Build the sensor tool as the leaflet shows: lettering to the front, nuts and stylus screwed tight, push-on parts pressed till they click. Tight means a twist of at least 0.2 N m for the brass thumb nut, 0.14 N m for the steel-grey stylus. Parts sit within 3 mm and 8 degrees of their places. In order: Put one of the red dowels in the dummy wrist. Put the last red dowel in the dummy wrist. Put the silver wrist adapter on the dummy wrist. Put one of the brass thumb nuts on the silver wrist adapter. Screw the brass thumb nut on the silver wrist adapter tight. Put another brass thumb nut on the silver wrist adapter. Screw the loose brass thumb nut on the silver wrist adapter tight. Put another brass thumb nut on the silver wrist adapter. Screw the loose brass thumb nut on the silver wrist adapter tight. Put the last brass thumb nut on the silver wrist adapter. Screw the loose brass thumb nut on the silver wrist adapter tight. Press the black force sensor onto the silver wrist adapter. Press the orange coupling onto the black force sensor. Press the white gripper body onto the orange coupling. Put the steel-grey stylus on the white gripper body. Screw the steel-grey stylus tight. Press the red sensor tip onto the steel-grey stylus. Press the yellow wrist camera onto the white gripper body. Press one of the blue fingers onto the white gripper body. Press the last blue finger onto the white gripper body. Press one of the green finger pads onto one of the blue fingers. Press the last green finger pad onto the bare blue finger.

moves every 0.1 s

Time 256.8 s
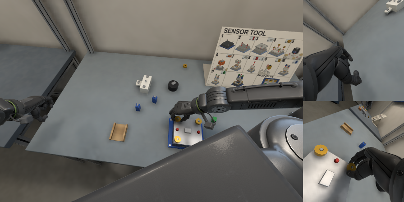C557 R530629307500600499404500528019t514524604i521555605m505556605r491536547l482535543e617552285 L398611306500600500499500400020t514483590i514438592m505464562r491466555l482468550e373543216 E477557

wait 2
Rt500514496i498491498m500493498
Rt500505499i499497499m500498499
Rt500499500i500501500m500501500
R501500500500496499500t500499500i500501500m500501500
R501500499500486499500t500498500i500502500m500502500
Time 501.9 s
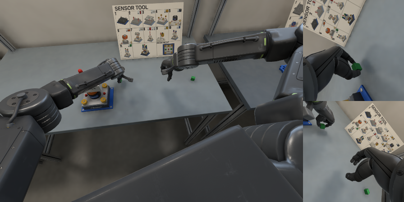C558 R517611355500600500462500593034t512516605i519562606m505562606r492533556l482533550e595542313 L453632371473596503489500401010t513478604i513448605m505463556r492466550l482466545e425568283 E477557

L449448507500494500500m500500498r500500498
L448445501500493500500e469469492
L448443494500493499500
L451442485500492499500m500499498r500499499l500499499
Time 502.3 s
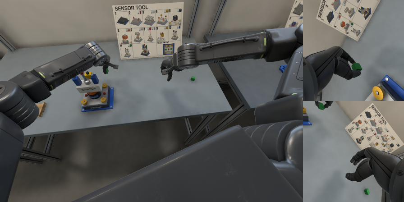C558 R518611355500600500462500593034t512516605i519562606m505562606r492533556l482533550e595542313 L437615372473596502496500400010t513478604i513449605m505463554r492466549l482466544e415559281 E477557

L454443477500492499500
L459445467499492499500
L464447459499492499500
L471451449499492499500r500499499e458472465
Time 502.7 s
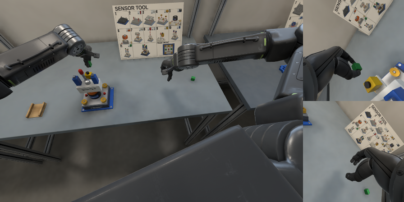C558 R518611355500600500462500593034t512516605i519562606m505562606r492533556l482533550e595542313 L424598364474597500504501400010t513478604i513449605m505462552r492466548l482465543e402551273 E477557

L478457443499492500500e460469461
L485471441499493500500e466467462
L492486445499494500500e475470468
L496502459e484483478
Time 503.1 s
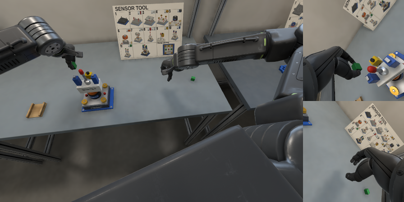C558 R518611355500600500462500593034t512516605i519562606m505562606r492533556l482533550e596542313 L418587347474597498512501401010t513478604i513449605m505462552r492465547l482465543e390541261 E477557

L499512476498497499500e493494490
L500512489
L500508496
hold
